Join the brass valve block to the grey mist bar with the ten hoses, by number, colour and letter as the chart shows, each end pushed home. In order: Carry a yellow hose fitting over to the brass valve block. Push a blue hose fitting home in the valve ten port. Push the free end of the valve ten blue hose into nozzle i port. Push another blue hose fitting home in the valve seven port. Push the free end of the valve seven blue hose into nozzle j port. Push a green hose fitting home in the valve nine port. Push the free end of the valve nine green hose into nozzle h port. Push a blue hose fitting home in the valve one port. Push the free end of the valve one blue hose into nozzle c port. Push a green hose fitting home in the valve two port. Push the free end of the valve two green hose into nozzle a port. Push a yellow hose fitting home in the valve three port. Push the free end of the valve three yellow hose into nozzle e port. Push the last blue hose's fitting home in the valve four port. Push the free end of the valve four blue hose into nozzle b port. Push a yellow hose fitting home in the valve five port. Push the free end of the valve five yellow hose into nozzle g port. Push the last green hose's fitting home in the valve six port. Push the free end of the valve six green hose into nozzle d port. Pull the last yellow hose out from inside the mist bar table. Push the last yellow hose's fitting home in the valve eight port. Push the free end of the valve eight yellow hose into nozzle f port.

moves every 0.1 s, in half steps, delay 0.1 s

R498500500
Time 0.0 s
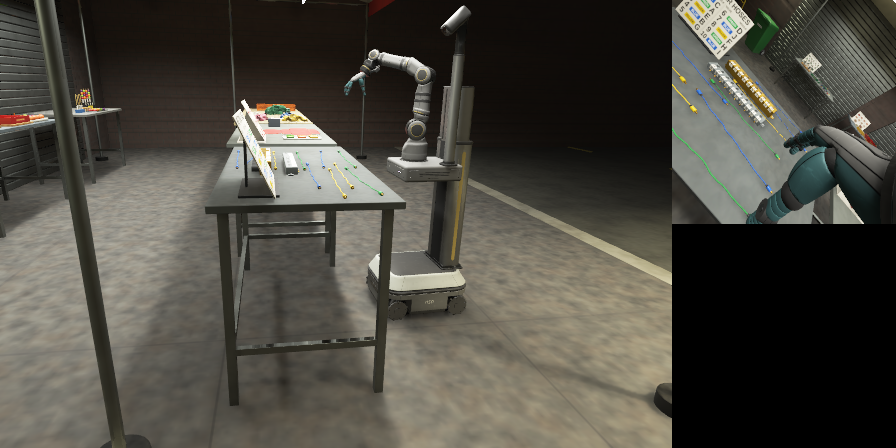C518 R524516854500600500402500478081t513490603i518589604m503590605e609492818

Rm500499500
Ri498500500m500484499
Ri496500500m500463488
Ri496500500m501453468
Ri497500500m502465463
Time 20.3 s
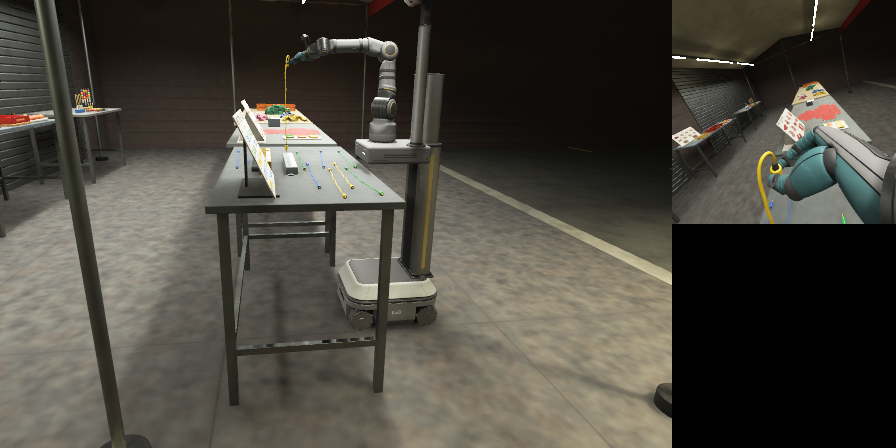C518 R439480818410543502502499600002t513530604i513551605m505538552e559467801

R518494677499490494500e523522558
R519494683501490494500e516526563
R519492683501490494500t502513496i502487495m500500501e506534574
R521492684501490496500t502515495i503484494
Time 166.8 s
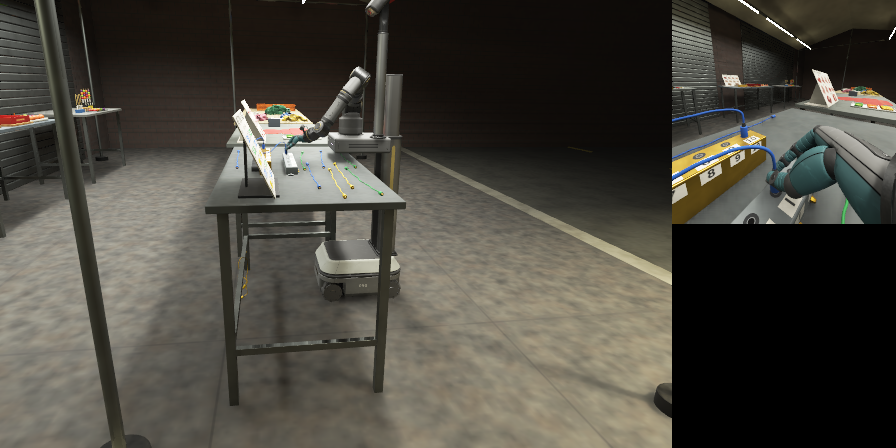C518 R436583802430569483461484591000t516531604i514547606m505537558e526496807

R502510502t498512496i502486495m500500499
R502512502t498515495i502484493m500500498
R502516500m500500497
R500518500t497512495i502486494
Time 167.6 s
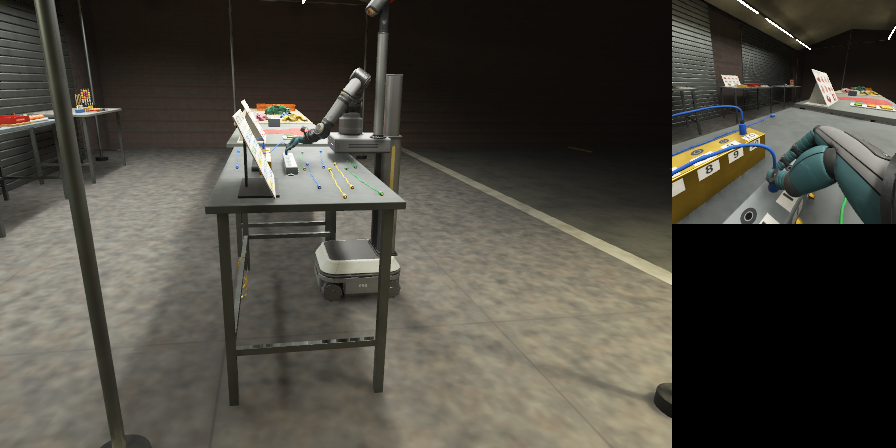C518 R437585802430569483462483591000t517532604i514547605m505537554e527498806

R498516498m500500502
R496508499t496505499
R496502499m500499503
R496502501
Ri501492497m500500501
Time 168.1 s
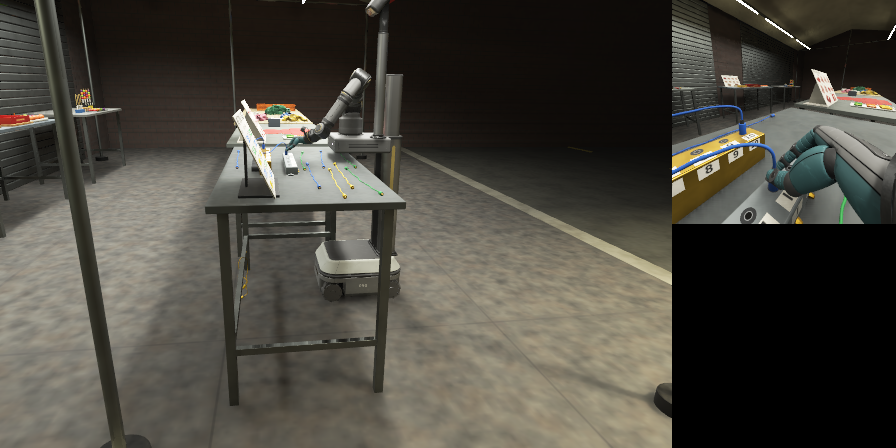C518 R437585802430569483462483591000t517532604i514547606m505537556e527498806

Rt497505498i501493497m500500499
Rt497503499i501495498
Rt497502499i501496499m501500500
R498504500m500500501
Ri500496499
R498500502t499501500i500498499m499500500
R498498502t500499500i500500499m500500499
R500496502i500501500
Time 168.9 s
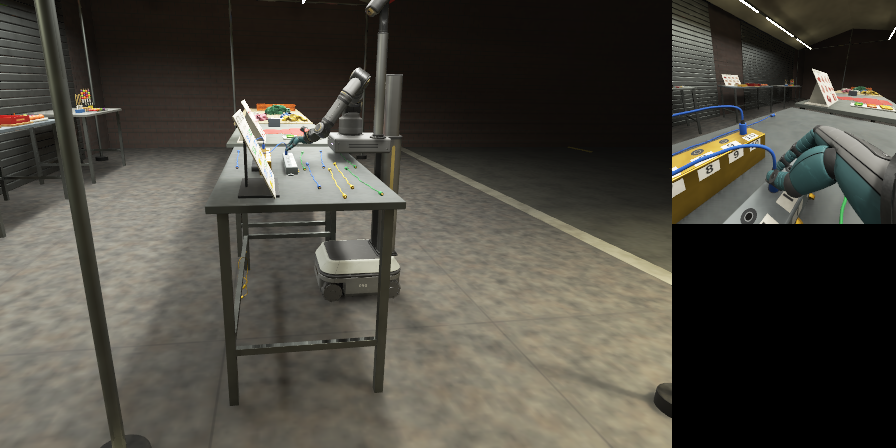C518 R437584802430570483461484591000t517531604i514548606m505537557e527497806

Rt500498500i500502500
R502494502t500497500i500503500
R504492503t499494500i499506500m500500501
R509486505t498492500i499508500m500500502
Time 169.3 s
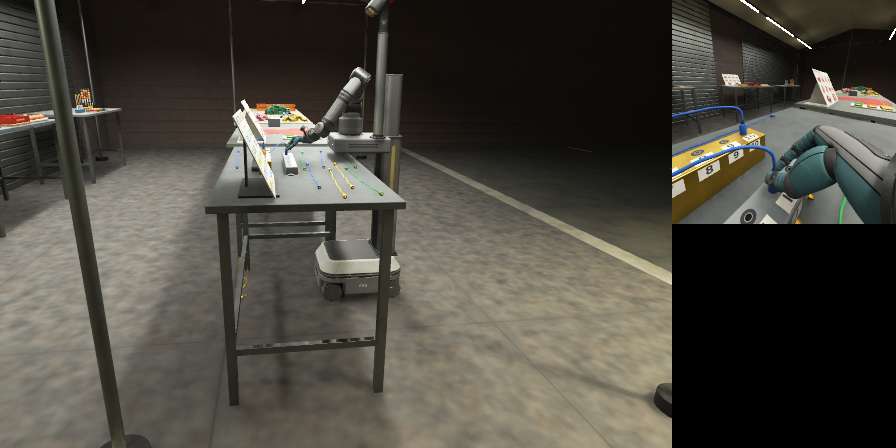C518 R437584802430570483461484591001t517530604i514549606m505537556e527497807

R513476508500498500500t497494500m500501503
R507440519505496497500t497496500m500501503
R492402529509492493500m500500502
R463376541520486485500m500500502
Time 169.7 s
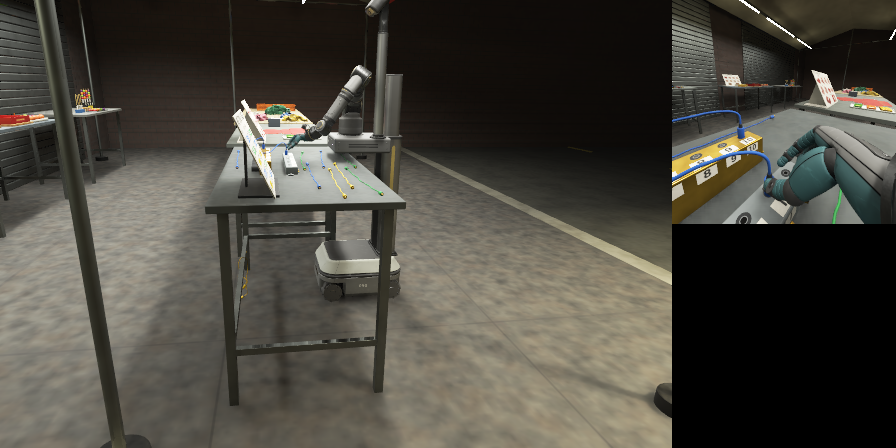C518 R439581803431570482460484590013t514522604i513557606m506538559e528493809

R434372551530478478500
R403392556540472474500m500500502
R380414557545468470500
R366442557549464469500
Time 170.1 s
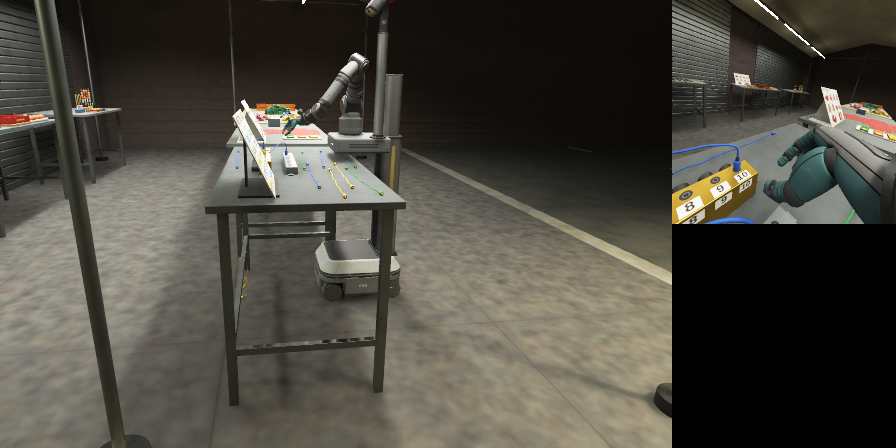C518 R434564808438577485452478585014t513521604i513558606m506537560e523478823

R358460553549464467500
R354476555549462467500m500499501
R352486555549462467500
R354494557549462467500e399536489
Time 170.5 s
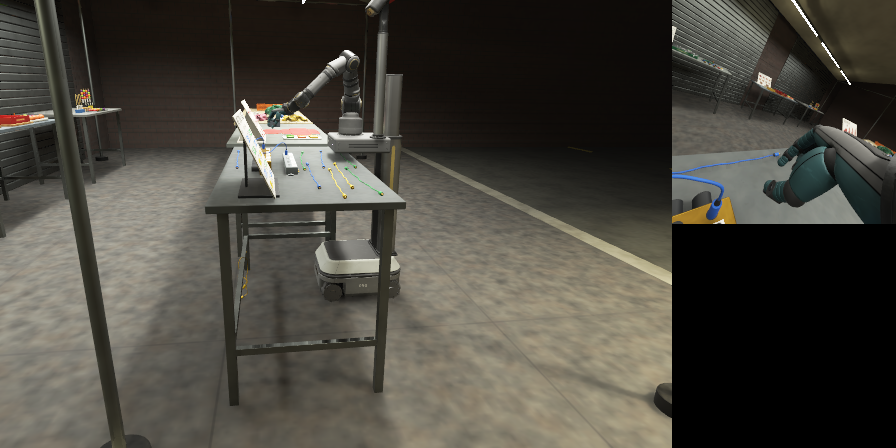C518 R414555816454588496434468568014t513521604i513558606m506537562e511476826

R357496561549462467500e393542496
R362500570549462467500e392544506
R370500582549462467500e391544522
R384502598549462467500e400540531
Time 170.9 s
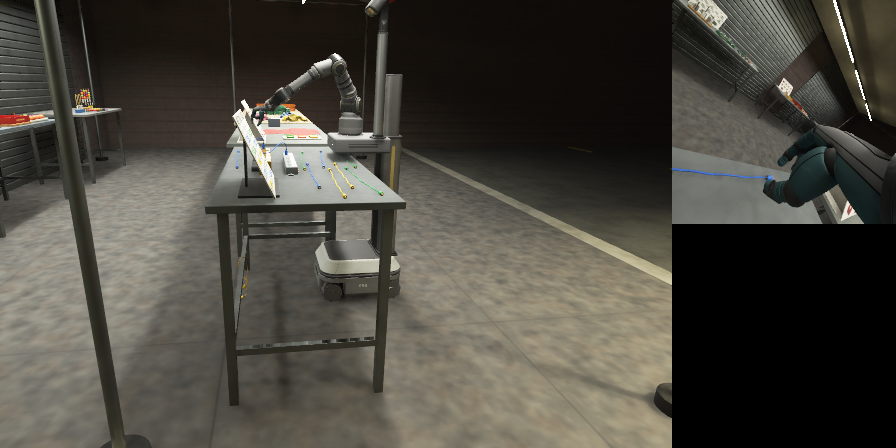C518 R390554826471594516415467541013t513521604i513558606m506536562e495482825

R402506611549462467500e411536541
R420520617549462467500e419538542
R431542619549462467500e420542545
R439574608550462465500e419560538
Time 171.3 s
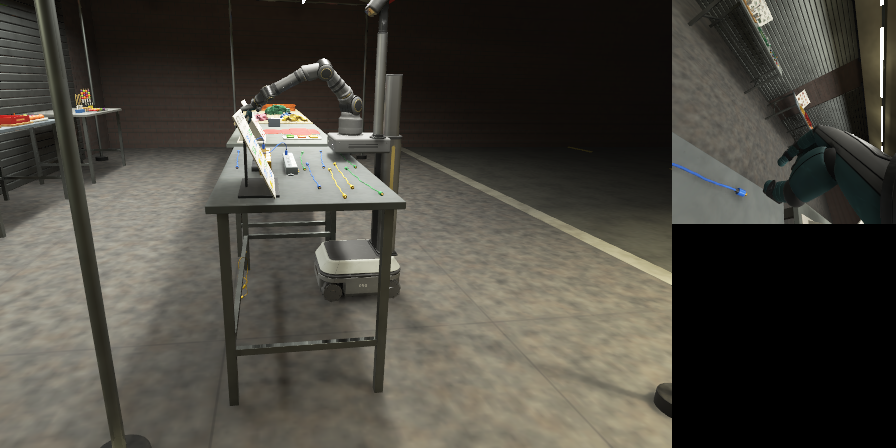C518 R376554840481592534405474519013t513521604i513558606m506536562e481487830

R441602594548462467500e419580530
R446628577543468470500e420602520
R448640563534474477500e429614516
R459628544523482483500e441606515
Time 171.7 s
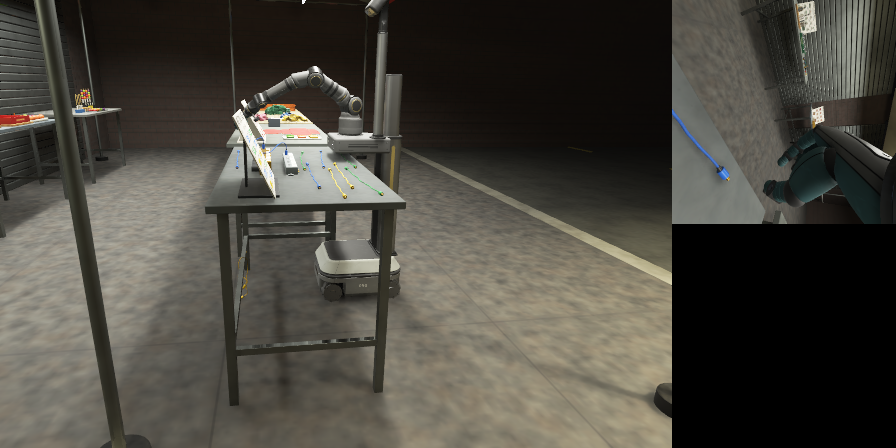C518 R365567858489582556401492492013t513521604i513558606m506536562e468498836

R469604532e460588512
R481572519
R488546512
R493526507
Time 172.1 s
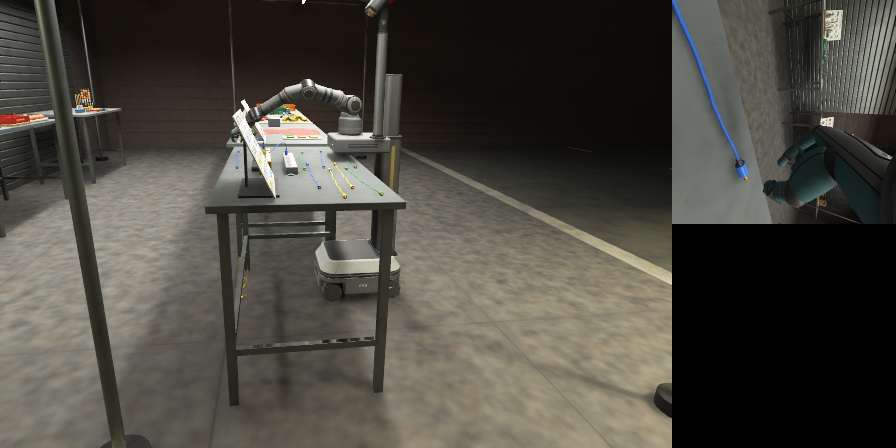C518 R360583864490577564401500485013t513521604i513558606m506536562e460512838

hold
hold
hold
hold
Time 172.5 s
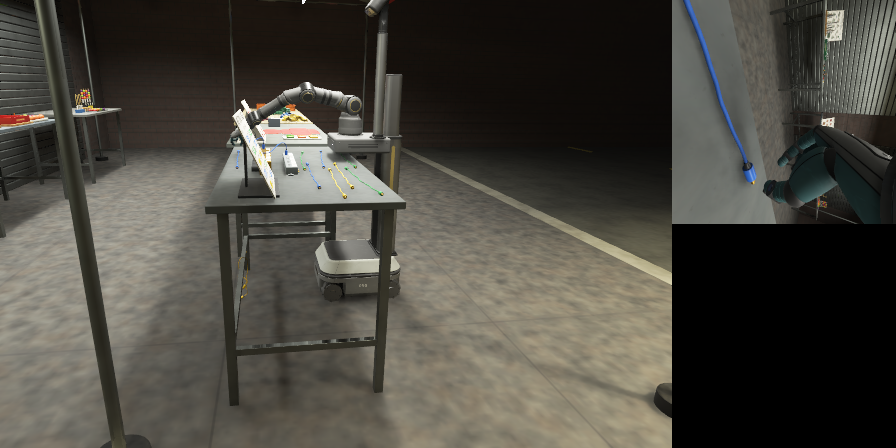C518 R359588865490576564401500484013t513521604i513558606m506536562e459515838

R502510500500496500500
R504520501500494500500
R506534501500490500500
R506540503498488500500
R503540505
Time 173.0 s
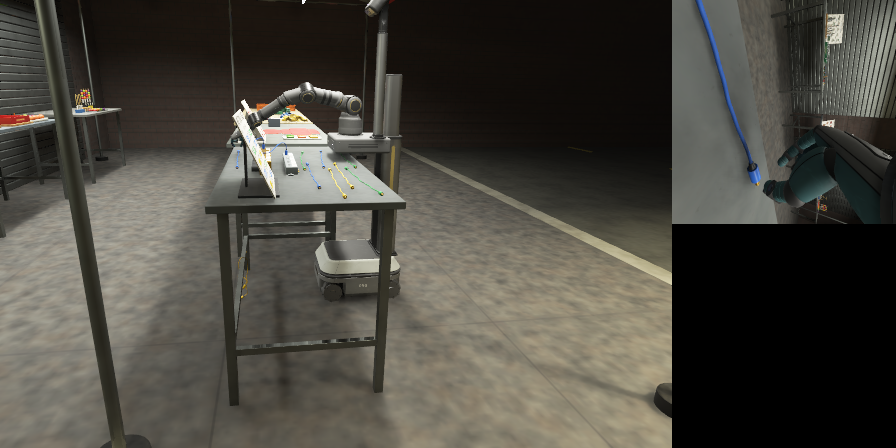C518 R359589865489576564402500482013t513521604i513558606m506536562e459516838

R503536507498494500500
R501528506
R499520506
R499512504
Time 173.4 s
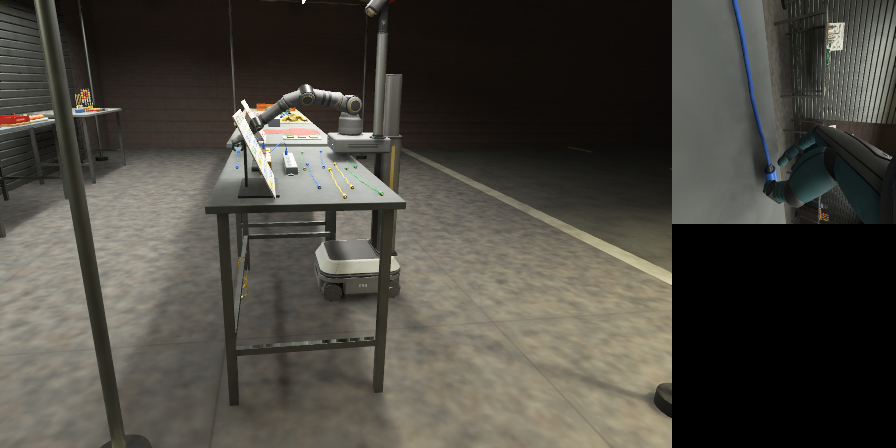C518 R359596866486577562403501478013t513521604i513558606m506536562e459519838

hold
hold
hold
Rt500504500i500494500
R500502502
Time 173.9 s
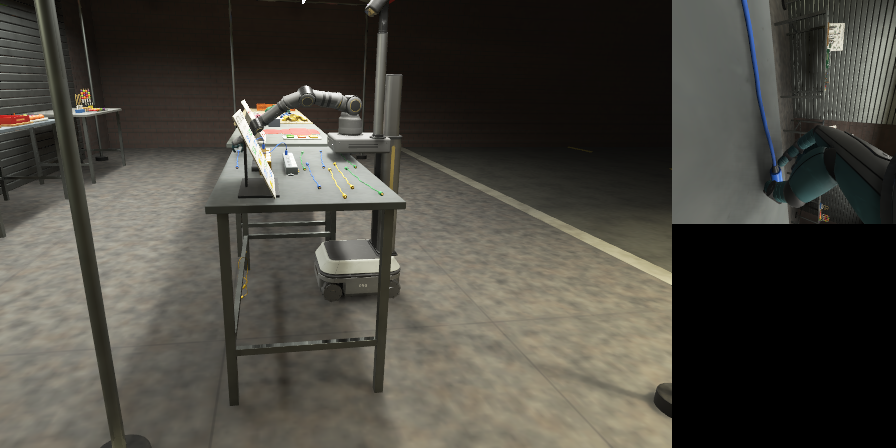C518 R359597866486577562403500477013t513521604i513558606m506536562e458520838

Rt500504500i501493499
Rt500504500i501493499
Ri501493499
Rt500504500i501495500
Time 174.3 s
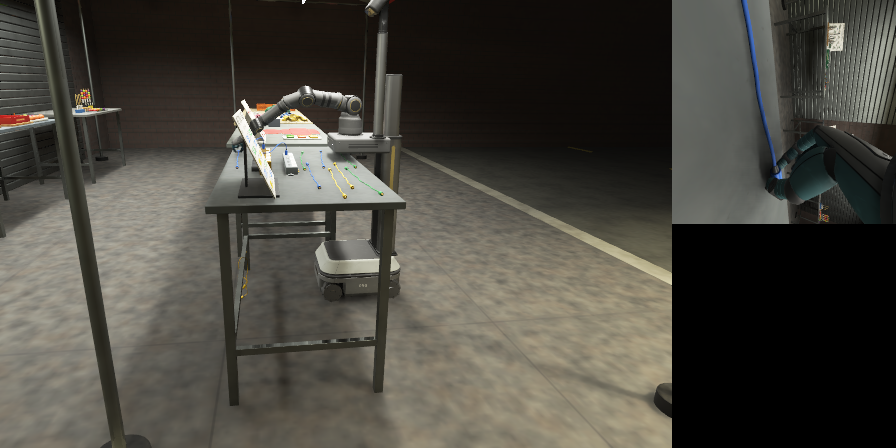C518 R359597866486577562403500477006t512525604i513552605m506536562e458520838

Rt500499500
Rt501505499i501494498m500500499
Rt501511496i502488495m500500498
Rt502516494i503484493m500500497
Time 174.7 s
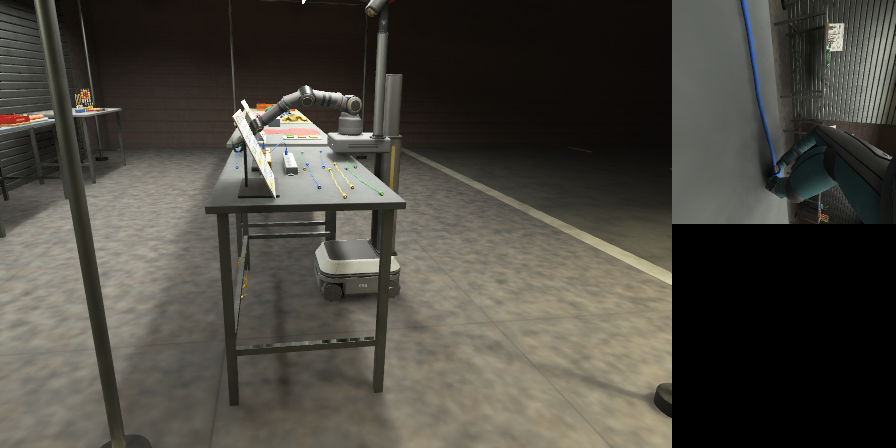C518 R359597866486577562403500477005t512526605i513551606m506536562e458520838

hold
Rm500500497
Ri503484494
Rm500500497
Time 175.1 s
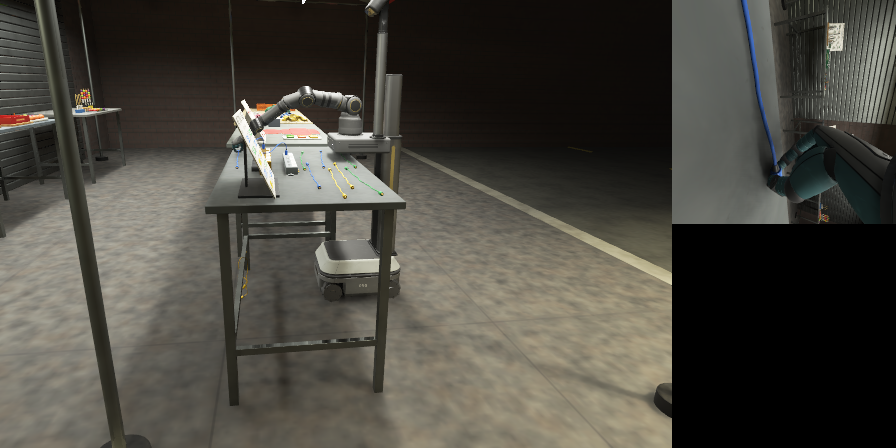C518 R359597866486577562403500477002t513528604i513549605m506536560e458520838

R502500502
R502498502
R502492502m500500497
R500480500
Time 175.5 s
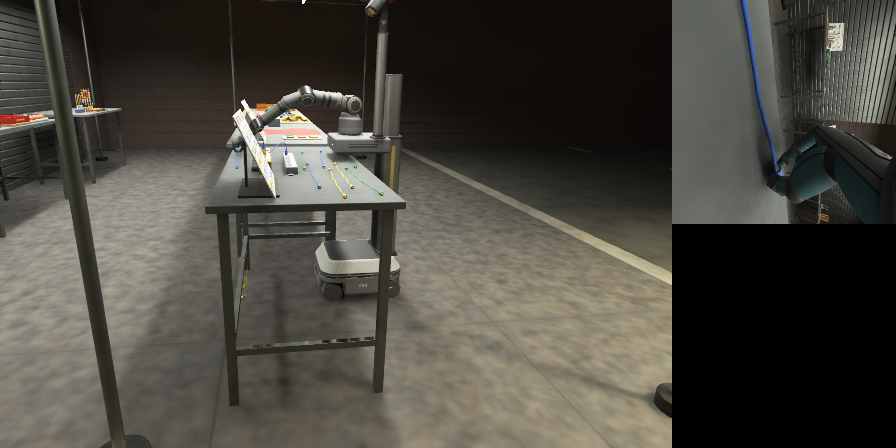C518 R359597866486577562403500477002t513529604i514549605m506536556e458520838

R500466500t501512497i501487495
R500458500t501507498i500492497m500501498
R500460500t501506499i500493498
hold
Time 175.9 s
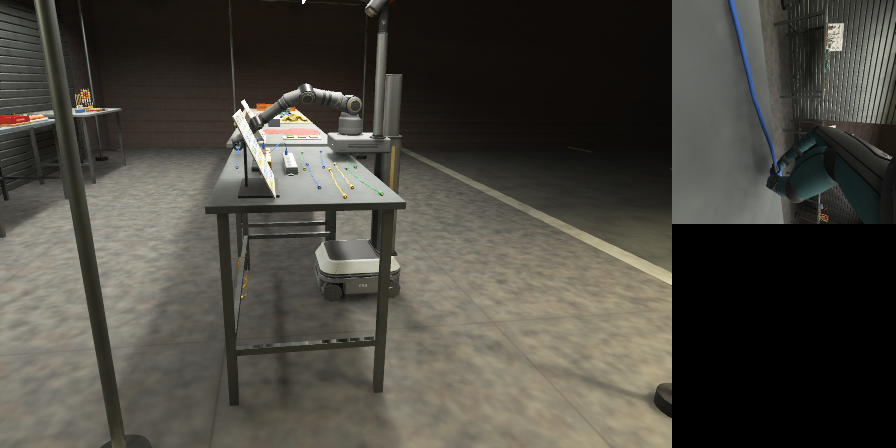C518 R359593866486577562403500477003t513528604i513549605m506537553e459517838

R500486502
Rm500500501
hold
hold
